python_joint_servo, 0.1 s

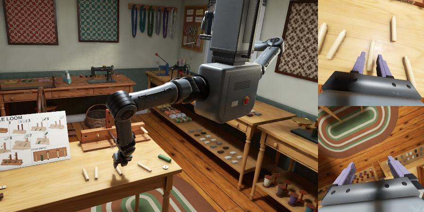R joints 7 123 -5 111 -70 31 -131, 383 -508 430, 14 5 -99, 91 -41 10, 94. L joints 46 91 -108 118 7 -20 -102, 332 430 55, 56 -11 -82, -19 -98 0, 34. Torso joints 739. Base. Camera -722 1050 836, 72 -61 -33, -63 -78 6
right.servo_j([0.127, 2.147, -0.092, 1.933, -1.224, 0.548, -2.283])
right.gripper.move(0.094)
left.servo_j([0.796, 1.592, -1.880, 2.054, 0.116, -0.350, -1.783])
left.gripper.move(0.034)
torso.move(0.739)
base.move(0.000, 0.000, 0.000)

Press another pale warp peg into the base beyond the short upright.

right.servo_j([0.127, 2.147, -0.093, 1.934, -1.223, 0.548, -2.282])
left.servo_j([0.773, 1.502, -1.886, 1.968, 0.151, -0.357, -1.764])
